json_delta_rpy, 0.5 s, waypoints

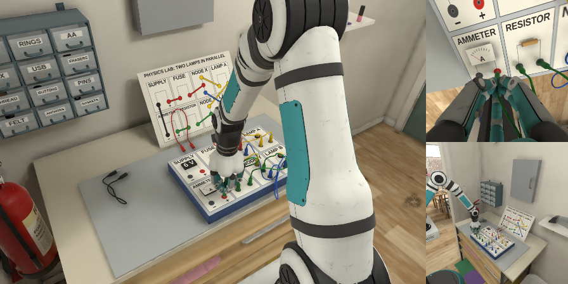R 495 -120 106, 0 0 -100, -92 -40 0, 1, tips 0 -9 147, 9 -3 147, 5 7 147, -5 6 147, -8 -3 147. Base. Camera -35 255 811, 66 -41 -63, -52 -85 1

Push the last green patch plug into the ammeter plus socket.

{"arm": {"position": {"x": 6.0, "y": -2.6, "z": -4.0}, "thumb": {"thumb_x": 0.0, "thumb_y": 7.4, "thumb_z": -4.4}, "index": {"index_x": -7.0, "index_y": 3.3, "index_z": -4.0}, "middle": {"middle_x": -6.0, "middle_y": -7.4, "middle_z": -6.4}, "ring": {"ring_x": 5.8, "ring_y": -6.4, "ring_z": -5.8}, "little": {"little_x": 7.2, "little_y": 3.5, "little_z": -4.9}}, "base": {"forward": -0.1, "left": 0.0, "turn_left": 0.0}}
